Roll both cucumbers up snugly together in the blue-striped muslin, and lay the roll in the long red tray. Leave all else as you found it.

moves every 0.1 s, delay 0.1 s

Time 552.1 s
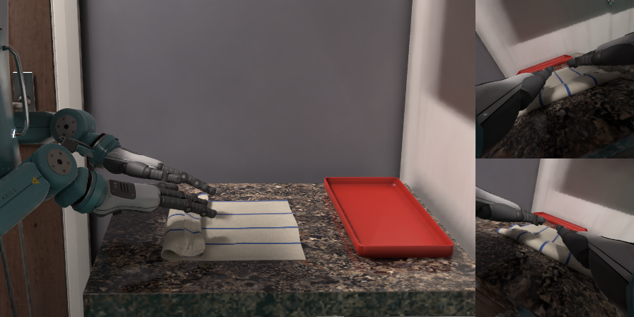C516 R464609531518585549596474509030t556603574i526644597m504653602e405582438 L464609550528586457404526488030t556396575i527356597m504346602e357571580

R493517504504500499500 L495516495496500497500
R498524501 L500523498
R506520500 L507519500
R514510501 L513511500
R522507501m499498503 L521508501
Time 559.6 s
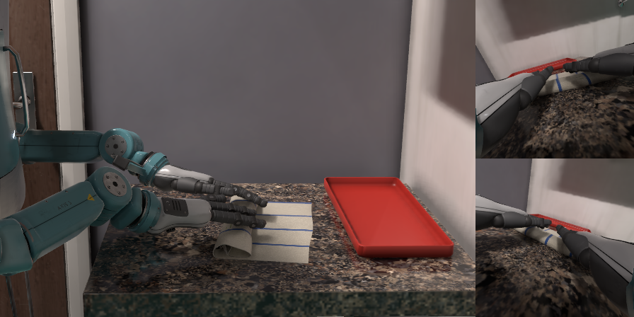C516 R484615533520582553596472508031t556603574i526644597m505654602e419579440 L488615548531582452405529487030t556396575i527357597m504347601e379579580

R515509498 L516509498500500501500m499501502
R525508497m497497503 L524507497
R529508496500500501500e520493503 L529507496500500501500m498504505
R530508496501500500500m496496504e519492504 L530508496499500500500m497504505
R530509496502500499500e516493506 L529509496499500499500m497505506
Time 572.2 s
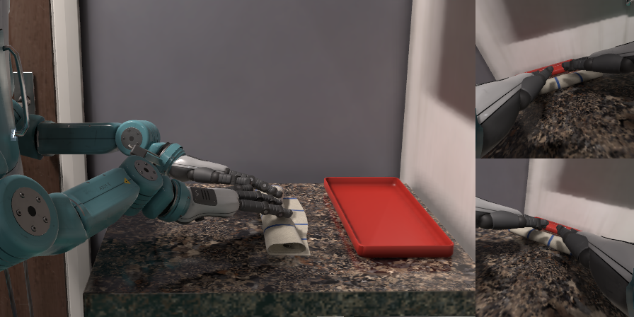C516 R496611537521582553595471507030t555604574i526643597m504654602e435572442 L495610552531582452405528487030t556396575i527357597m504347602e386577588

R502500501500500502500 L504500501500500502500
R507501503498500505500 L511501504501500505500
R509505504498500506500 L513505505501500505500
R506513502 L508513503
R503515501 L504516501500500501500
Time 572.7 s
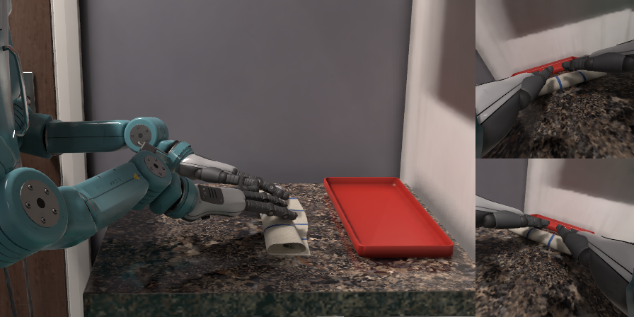C516 R498612538516584552597476508030t555604574i526643597m504654602e437570444 L498611553527584453404524487030t556396575i527357597m505346602e391577588

R505510500 L506511500
R510507500i500500501 L511508500
R517506500m499497503 L516508500m496504504
R520506501i500500501m498497503 L520508500m496505505
R521505501 L522507501m495505505
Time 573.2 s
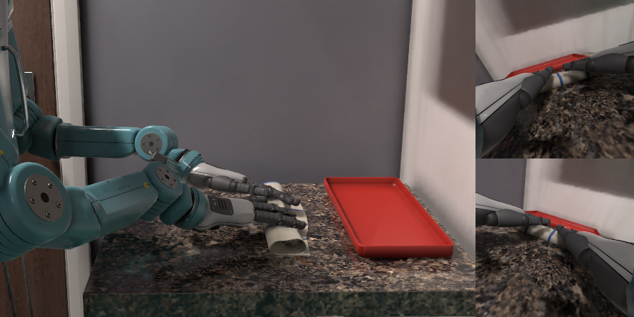C516 R502616538516584552597476508030t555604574i527644596m505654601e438569447 L503615554528584454404525487031t556396575i527357597m507344599e396578587

R520504501m499499501e512490509 L521506501
R517503501m499499501e513489507 L518507501
R513497500e513489503 L513502500
R508488500e512490497 L507493500e508500497
R501483500 L500485499m497502503
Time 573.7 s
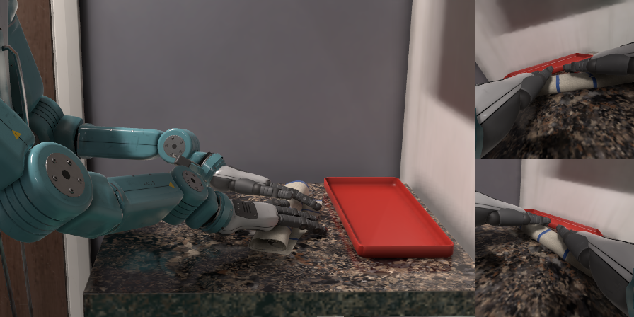C516 R511617539516584552597477508029t555604574i527644597m504653602e444564451 L513616554528584454404525487029t556396575i527357597m504347602e405577587

R492482500m501501499 L491482499m499500501
R486486500 L484486499m502498499
R483492499 L481491499m502498498
R486497499 L484496499
Lm501498497
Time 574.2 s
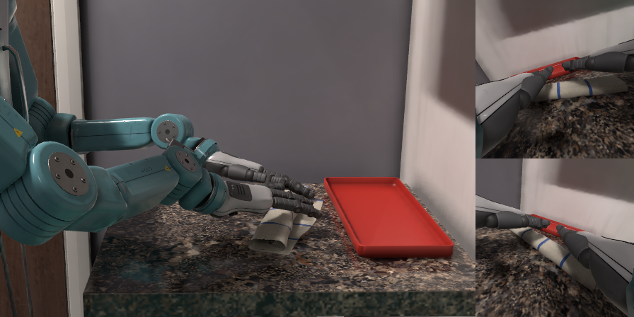C516 R507610539516584552597477508030t555604574i527644597m504653602e445564446 L508610554526584453404523487030t556396575i527357597m503347602e401577587

L498500500m501498498
Lm501497497
hold
R499499500 L500500500500500501500m500498497
R497498500499500503500 L502499499500500504500
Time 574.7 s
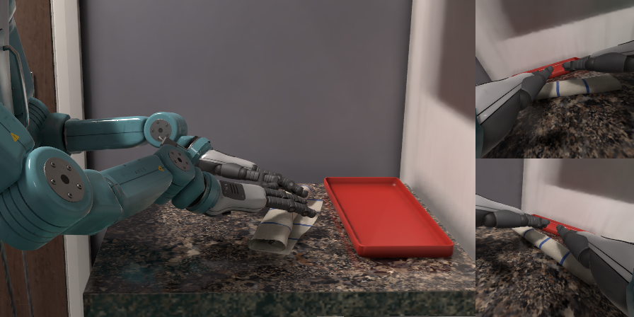C516 R506610538516584552597477508030t555604574i527644597m504653602e444565445 L506609554526584453403523487030t556396575i527357597m505347603e399577587

R494498499497500507500 L505498497501500507500
R491496498496500511500 L507496496501500511500m500499498
R489496497496500513500e512489498 L508496495502500513500
R491500498496500513500e512490500 L506499497502500513500
R493504499496499511500 L501504499501500512500
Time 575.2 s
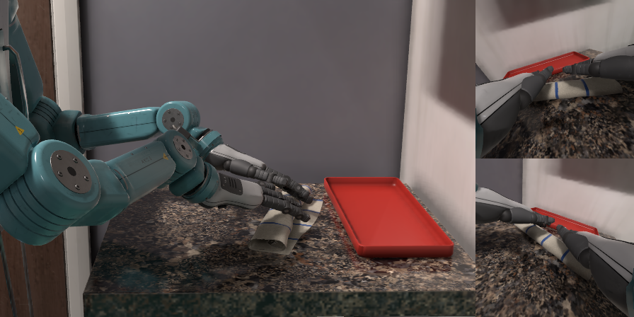C516 R502608538506587549599489508030t555604574i527644597m505653602e447562445 L507608553516587454401511487029t556396575i527357597m505349605e406577586

R491505499497499507500 L490505499501500508500
R487502498498500503500 L480503499
R482501497 L470503498m499497496
R479500497 L466502498m499497495
R479501497 L465502497m498497495
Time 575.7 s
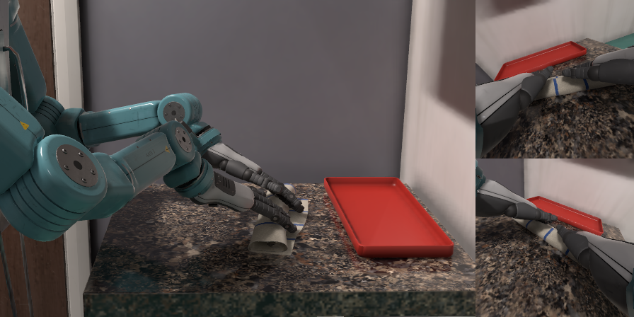C516 R495610537494589544600502509030t555604574i527644597m505653602e448562444 L501609552504590456401498487029t556396575i527357597m505348604e405577587

R480501497 L467501498
R486500497501500499500 L475501499499500499500m498497495
R492501498502500496500 L485502499499500496500m499497494
R497502499503500492500 L494503499499500492500m499497494
R499503500504500488500e490507494 L498503499498500488500m499497493
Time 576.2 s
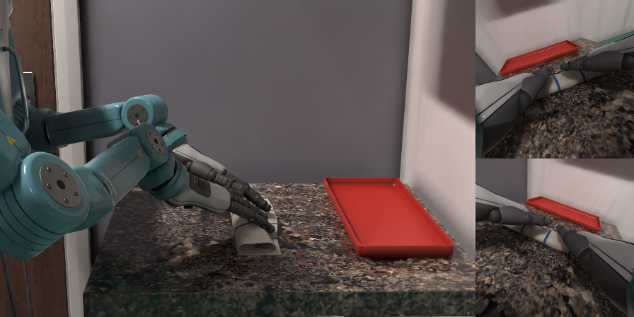C516 R487610535497589545600499508030t555604574i527644597m505653602e444566440 L488610551506590456401501487030t556396575i527357597m504346602e391578588

R501504501505500485500 L500503500498500485500
R501504501506500485500 L501504500498500484500m501500499
R501504501505500488500 L502504500498500486500m501502504
R501503500503500491500 L501503500499500490500m501502504
Lm500503504
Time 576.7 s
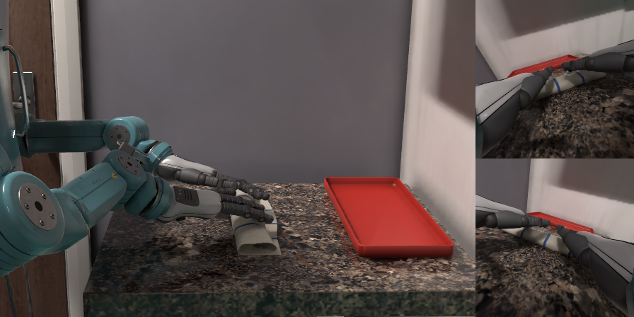C516 R488611536517583553597476508030t555604574i527644597m505653602e437570438 L488611550528584453404524487031t556396575i527357597m504344598e381577588

hold
L501500500
R500500500500500500500
hold
R500506504 L499506503
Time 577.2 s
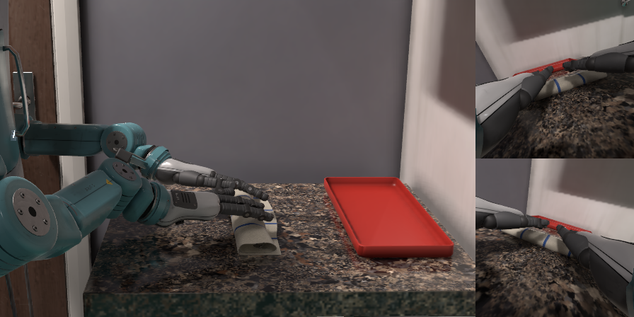C516 R488612536520582553596472507030t555604574i527644597m505653602e436571438 L489612551531583453405528487030t556396575i527357597m504347602e381576588

R501517509 L497516508
R503519510 L499520510
R506512506 L504513507
R510507502 L509508503
R516506501e509495506 L515507501m496503504
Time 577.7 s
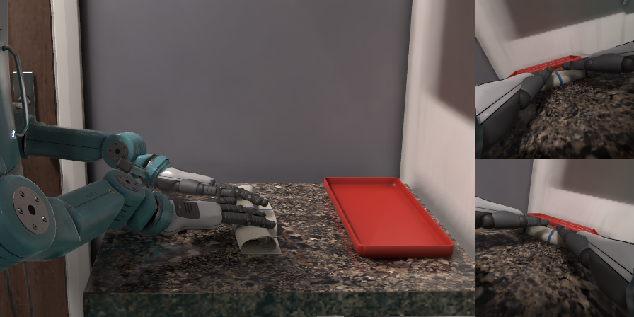C516 R489617539520582553596471507030t555604574i527644597m505654600e434572443 L489616553532582453405529487031t556396575i527357597m507345599e381575591

R520506501500500501500m498498503e511493507 L519507502499500502500
R522506501m497497504e511493508 L520508502m495504505
R522507501i500499500m496496505e509494509 L520509501499500502500m495505507
R522508501501500501500m496495506e507495511 L521510501499500502500m494506508
R522508501501500500500m495495506e505495511 L520510501498500501500m494507509
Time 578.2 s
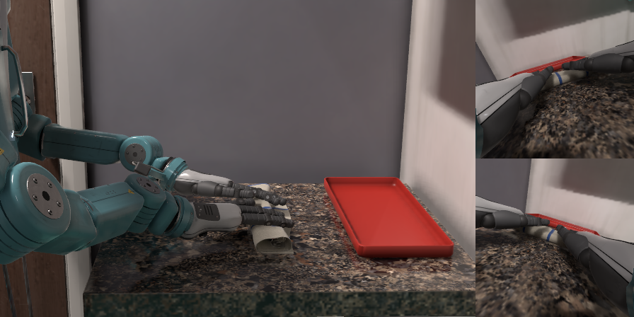C516 R498618540522582553595469508031t555604574i527643597m507656599e438569447 L498617554534582454406532487032t556396575i527357597m507343597e390576591

R520509501501500500500m495495506e504495511 L518511501498501502500m493509511
R516503501m495495506e506495506 L513506501m493510511
R510494500i500501500m495495507e509494498 L508497500m493510511
R501486499500501505500m495495506 L499489499498500507500m493509510
R490481498500500505500 L489484498499500507500m495506506
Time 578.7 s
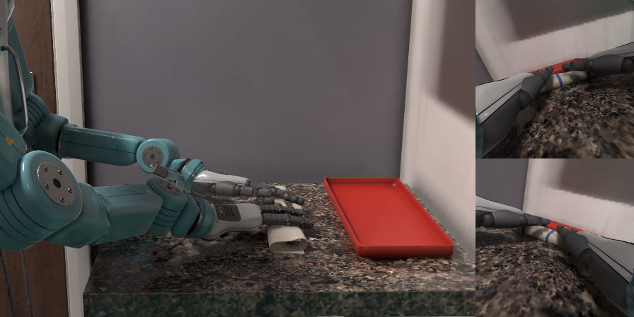C516 R506618541524581554594466508029t555604574i527643597m504653602e441567450 L506617555537580453407535487030t556396575i527357597m505346601e397576591

R479482498500500504500m501501499 L478484497
R474489497m503503496 L473488497m502498497
R478495498m503503496 L478495498m504494494
R488499499m502502497 L489499499m504494494
Lm503496496
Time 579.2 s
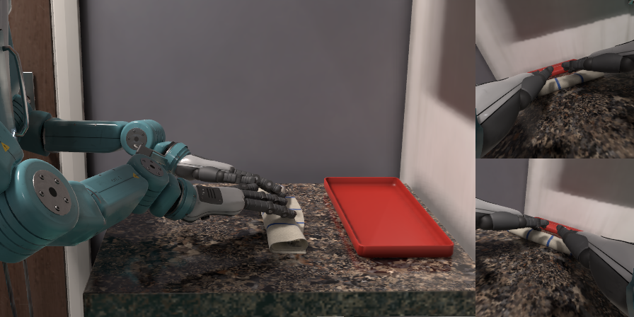C516 R497611539520582554596472507029t555604574i527644597m503652604e440568443 L496610554531582453405529487028t556396575i527357597m502350606e388576591

hold
hold
R500488499499499500500e507495496 L500489500500500501500
R500477495498499500500e512491490 L502477500501500501500
R499471483495499500500e514489481 L508471498505500503500
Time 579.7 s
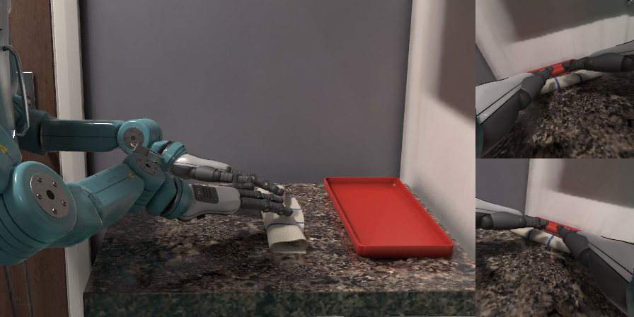C516 R496609539520582553596472507030t555604574i527644597m504653602e440568442 L496609554531583453405528487030t556396575i527357597m505346602e388576591

R496472470491499500500e514487472 L514473495508500506500
R496475460488499500500e514485467 L518476494511500508500
R495480456487499501500e512484465 L520481494513500508500
R495483454486498501500e510483465 L521484495513500508500
R495483453485498501500e508481466 L521485495513499509500
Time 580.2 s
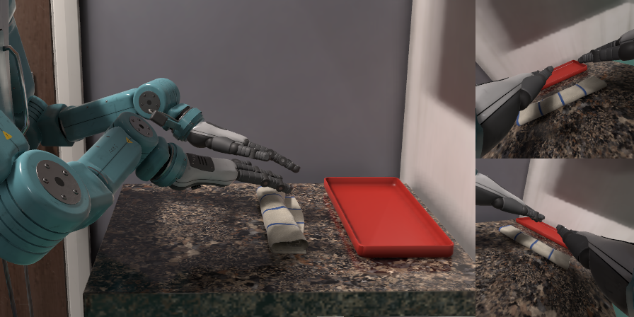C516 R495596523519589540596474513030t555604574i527644597m504653602e447561428 L502597552522591466403520491030t556396575i527357597m505346602e401577588

R495483453485499501500e506480468 L521485495513499509500
R495483453486499501500e505479469 L521485494513500509500
R495483453486498501500e503478469 L520485494513500509500
R495484455486498501500e502479471 L520486495513500508500
R496487463488499500500e501482477 L516488495511500507500
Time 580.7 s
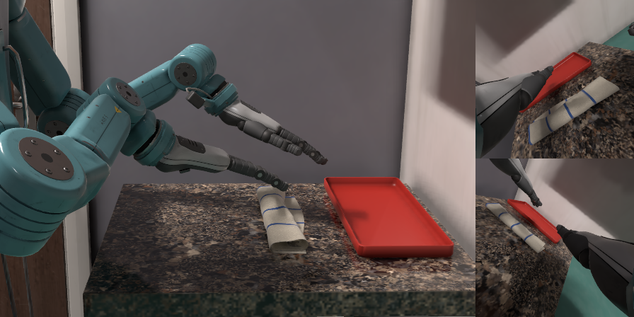C516 R491587498517597517595479522030t555604574i527644597m504653602e450551411 L512589550507599488400506493030t556396575i527357597m505346602e424572583

R497491473491500500500 L512492497508500505500
R499495486 L506495498
R500498495498500501500
L500500500500500500500
hold
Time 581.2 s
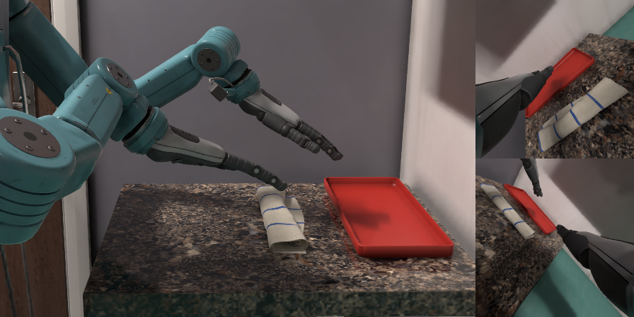C516 R490583486516599505595483525030t555604574i527644597m504653602e449545404 L517585549500600500400500493030t556396575i527357597m505346602e435567579

hold
Lt503502501i500502502m500501501
Lt518519511i498510510m500507506
Lt521547530i497518517m500521516
Lt500575543i496526520m499533518
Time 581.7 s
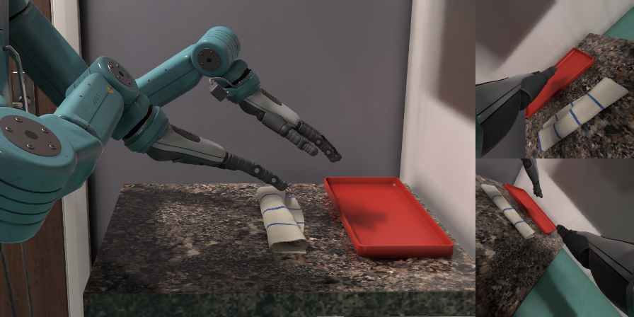C516 R490583486516599505595483525030t555604574i527644597m504653602e450545404 L517586549500600500400500493034t567406581i525363603m505351606e435567579

Lt457590540i496526517m499533515
Lt445572522m500523508
Lt458541505i499511506m500514504
Lt481520497
Lt489508497
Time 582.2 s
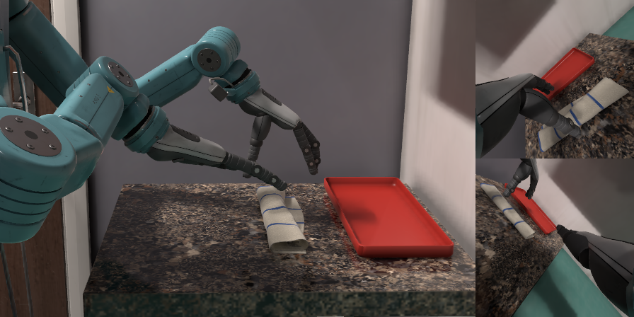C516 R490583486516599505595483525030t555604574i527644597m504653602e450545404 L517586549500600500400500493096t524507625i521393624m504391625e435567579

hold
R500503500e492515502 L500503500e500504496
R500511500e482539506 L500511500e499514492
R500520500e475557511 L500520500e499524490
R500524499e473562514 L500524500e500528491
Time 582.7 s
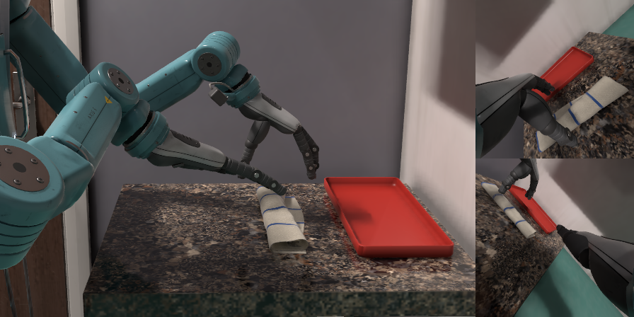C516 R490586486516599505595483525030t555604574i527644597m504653602e446552405 L517589549500600500400500493096t515512623i521394624m504393626e434570578

R500522500e474558517 L500522500e501528492
R500517500e477550519 L500516500e502523492
Re478536519 Le501514492
hold
Re493505505
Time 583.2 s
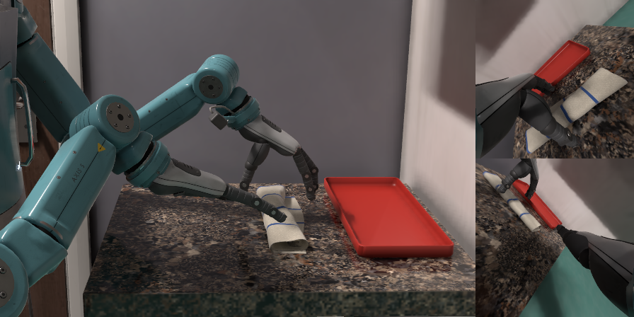C516 R490594486516599505595483525030t555604574i527644597m504653602e434579414 L518597549500600500400500493096t515512623i521394624m504393626e434582573

hold
hold
hold
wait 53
L500505501500501499500t500494502i500504502m500502500
L499510502500501497500t500486502i500512502m500508500e492503509
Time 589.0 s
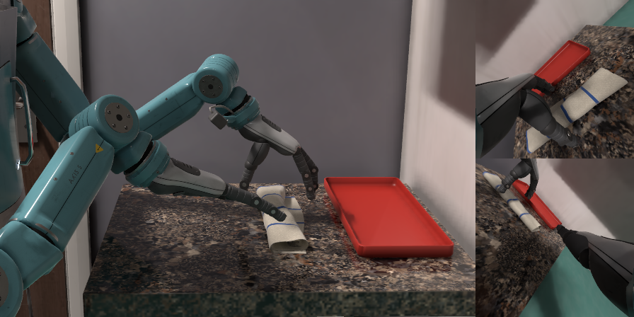C516 R490594486516599505595483525030t555604574i527644597m504653602e432580415 L517597549500600500400500493096t515512623i521394624m504393626e434582573

L499513502t500484501i500516501m500512499e491503512
L499512502500500498500m500511500e494501511
L500511501t500496500i500502499m500511500
L500511500t500498500i500502500m500505500
L500511500m500504500
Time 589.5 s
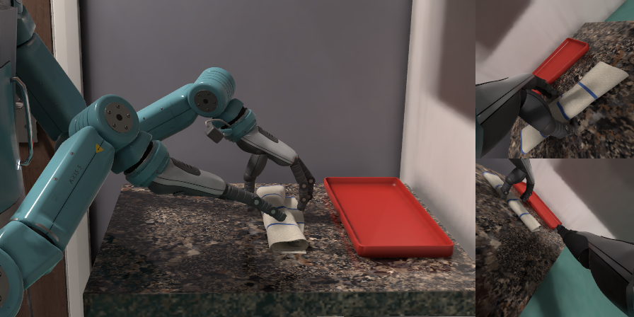C516 R490594486516599505595483525030t555604574i527644597m504653602e432580415 L517602550503600500400503494072t515496624i521410625m504407625e431583577

L500510500i500502500m500502500
L500506500
hold
hold
hold
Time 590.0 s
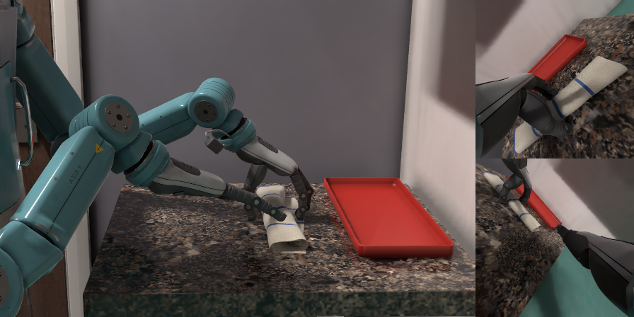C516 R490594486516599505595483525030t555604574i527644597m504653602e432580415 L517606550503600500400503494068t516495624i521412625m504411625e429584577

Lt500494500i500505500m500505500
hold
Li500506500m500505500
Lt499495500i500505500m500505500
Li500505500m500505500
Lt500496500i500505500m500505500
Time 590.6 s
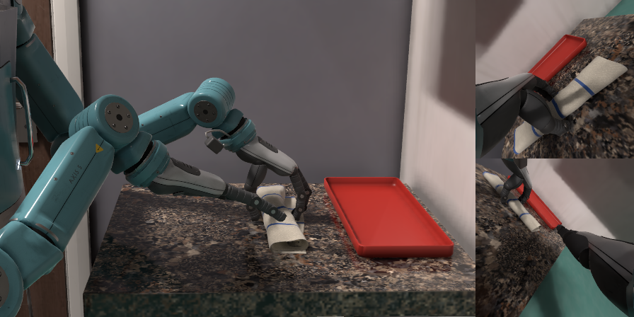C516 R490594486516599505595483525030t555604574i527644597m504653602e432580415 L517606550503600500400503494054t515488624i521419625m504419625e429584577

Lt500496500i500505500m500505500
Lt500496500i500505500m500505500
Lt500496500i500505500m500505500
Lt500496500i500505500m500505500
Lt500496500i500505500m500505500
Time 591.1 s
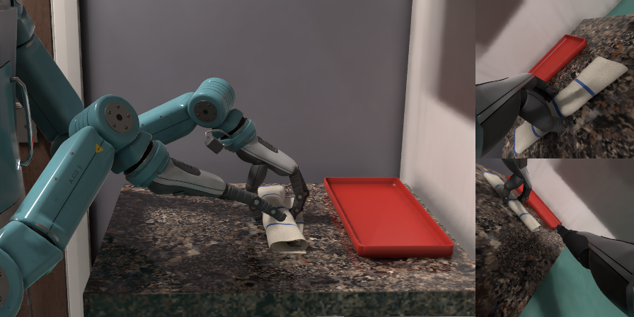C516 R490594486516599505595483525030t555604574i527644597m504653602e432580415 L517606550503600500400503494042t515483624i521426625m504426626e429584577

Li500505500m500506500
Lt500499500i500506500m500506500
Lt500499500i500506500m500507499
Li500507500m500502499
Lt500498500i500508499
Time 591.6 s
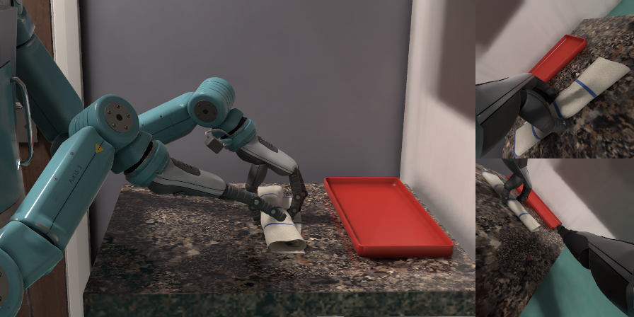C516 R490594486516599505595483525030t555604574i527644597m504653602e432580415 L517606550503600500400503494041t515486625i521431626m504430626e429584577

Li500504499m500502499
Lt501492499i500506498m500504499
Lt501487499i499509498m500505499
Lt501484498i499511498m500506499
L500495500i499511497
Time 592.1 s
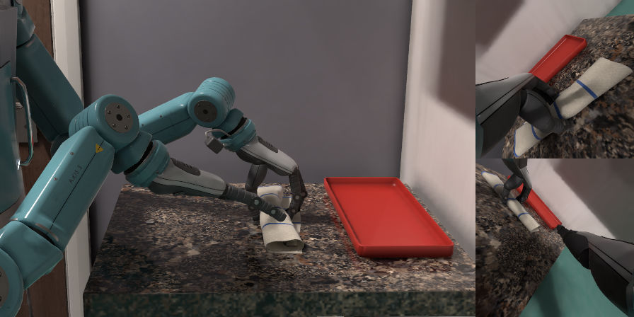C516 R490594486516599505595483525030t555604574i527644597m504653602e432580415 L517606550503600500400503494040t515486625i521432626m504431626e429584577

L500485500
L501473500t501484498
L501464500
L505460500
L513461501
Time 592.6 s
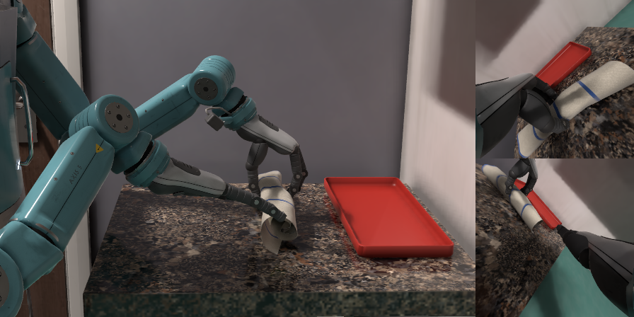C516 R490594486516599505595483525030t555604574i527644597m504653602e432580415 L518594550503600500400503494039t514486625i521432626m504431626e433582577

L524469503
L535480504e532473506
L543489505e531471506
L547495507500500499500
L546499505500500497500e524475495
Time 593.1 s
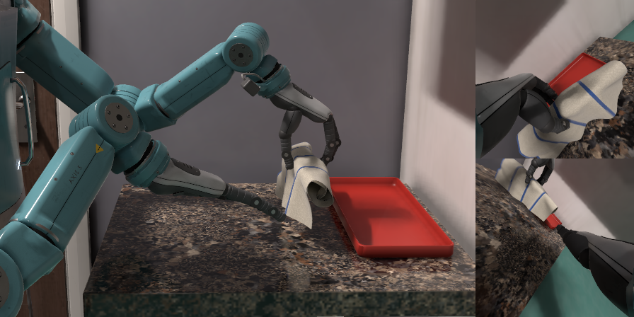C516 R490595486516599505595483525030t555604574i527644597m504653602e432581415 L534583552503600500400503494039t514486625i521432626m504431626e448570577

L544501505500500496500e521474499
L541502506500500495500e518476497
L540503506501500493500e516479492
L539504504501501492500
L540505504501501492500
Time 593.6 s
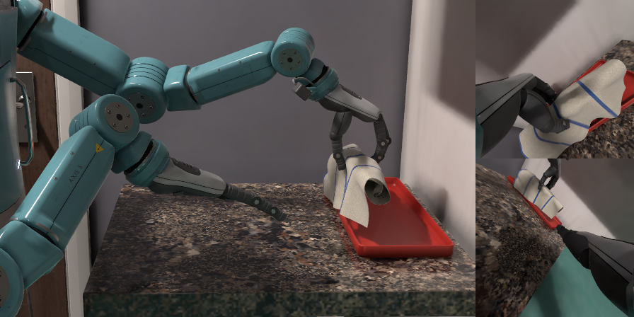C516 R490594486516599505595483525030t555604574i527644597m504653602e432580415 L556584554510599501401510494039t514486625i521432626m504432626e459557574

L536504505500501492500m500505498
L529503504500500493500
L519502502500500495500
L509501500
hold
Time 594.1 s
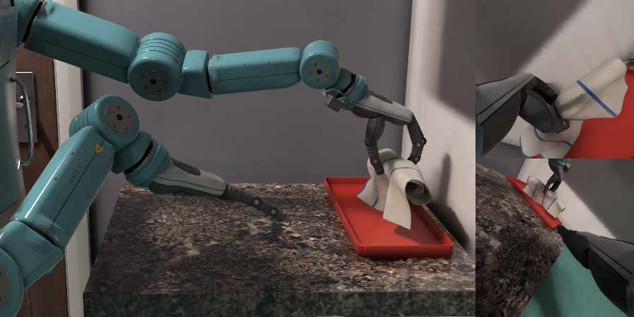C516 R490595486516599505595483525030t555604574i527644597m504653602e432580415 L571585556520598501402520495039t514486625i521432626m504432626e466546567

hold
hold
hold
hold
hold
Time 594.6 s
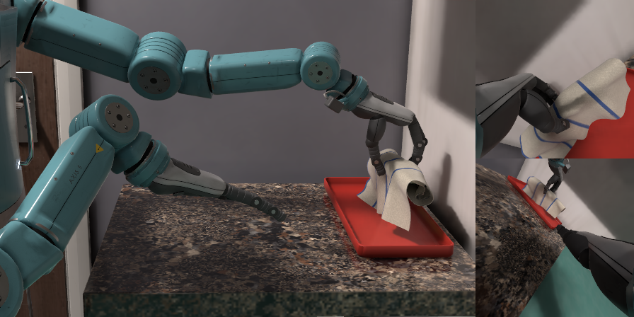C516 R490595486516599505595483525030t555604574i527644597m504653602e432580415 L571585556521598501402521495039t514486625i521432626m504432626e466545567

hold
hold
hold
hold
hold
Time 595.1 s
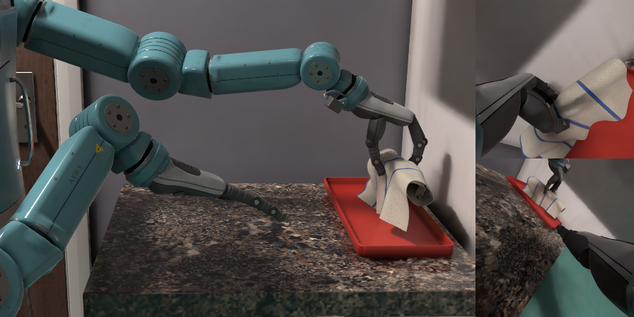C516 R490595486516599505595483525030t555604574i527644597m504653602e432580415 L571585556521598501402521495039t514486625i521432626m504432626e466545567

hold
hold
hold
L501497500502500499500
L503494500504499497500
L504494499504499496500
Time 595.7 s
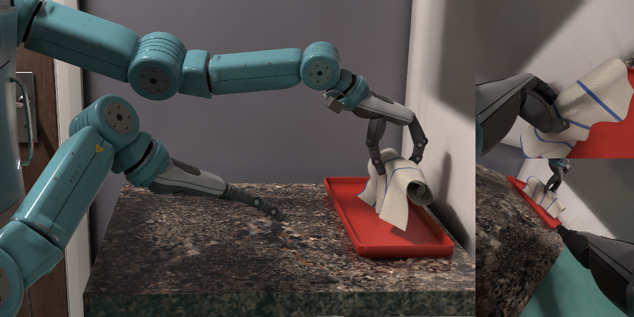C516 R490595486516599505595483525030t555604574i527644597m504653602e432580415 L571585556522598503402522496039t514486625i521432626m504432626e466545567

L502499499503499497500
L500508500
L497516500501500500500
L492520500500500503500
L488519499499500506500
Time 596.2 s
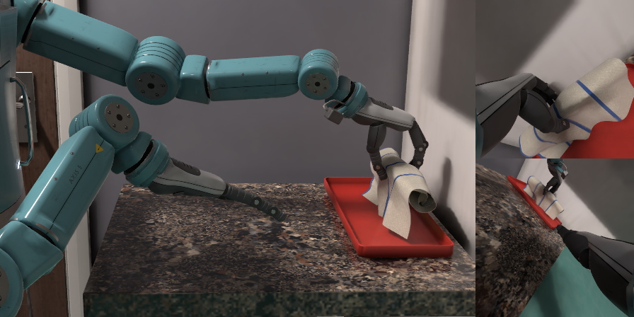C516 R490595486516599505595483525030t555604574i527644597m504653602e432580415 L571588556524597507403525495039t514486625i521432626m504432626e465547566

L485518500499500507500
L484518500499500508500
L483518500498500509500
L484517499498500509500
L489516499499501506500
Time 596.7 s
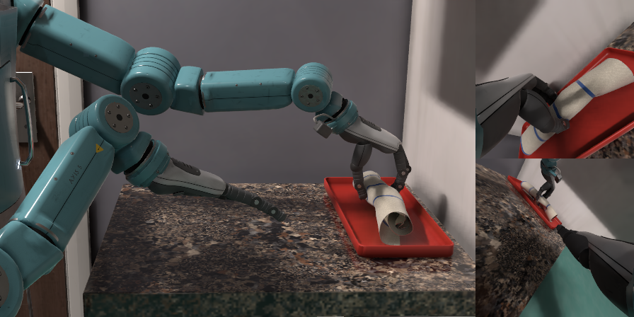C516 R490594486516599505595483525030t555604574i527644597m504653602e432580415 L563598556511599504401511495039t514486625i521432626m504432626e463552567

L494514500499501503500
L497513500
L499511500499500500500
L500507500499500500500
hold
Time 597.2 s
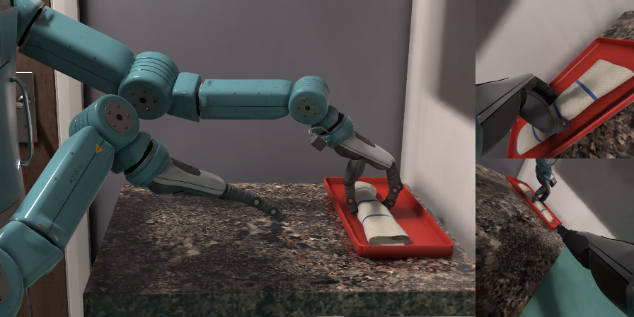C516 R490594486516599505595483525030t555604574i527644597m504653602e432580415 L560605556507600503400507496039t514486625i521432626m504432626e462554567

L500501500
R500500500
hold
L500501500t501486498i500508498m500503499
Lt501494500i500498500m500495500
Lt501503500i500487500m500486500
